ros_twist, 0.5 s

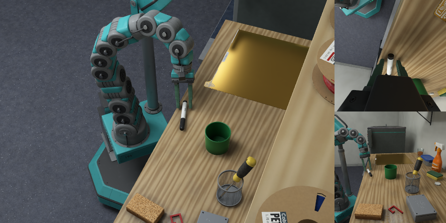R 327 164 898, 37 -12 -92, 47 88 7, 35. Camera 1454 -283 2317, -61 20 -77, 36 93 -4

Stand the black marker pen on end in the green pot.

twist: {linear: {x: 0.000, y: -0.001, z: 0.000}, angular: {x: 0.00, y: 0.00, z: 0.00}}
gripper: {position: 0.000}
